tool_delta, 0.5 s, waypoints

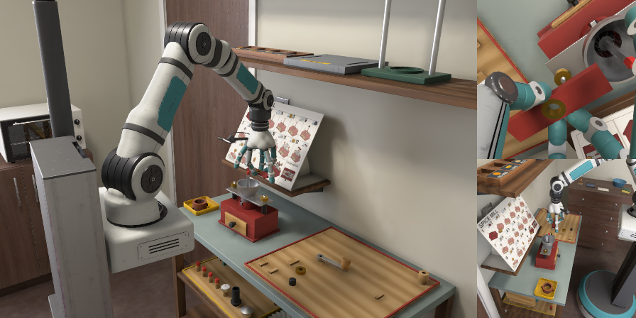R 74 553 1414, 0 100 -1, 76 0 65, 22, tips 0 -21 146, 89 -29 145, 10 15 146, -10 15 146, -91 -30 145. Camera 818, 0 34 94, 100 0 0

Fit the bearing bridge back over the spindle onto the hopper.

R580525482500501501486t500521488i501499500m499483492r501483492l500500500
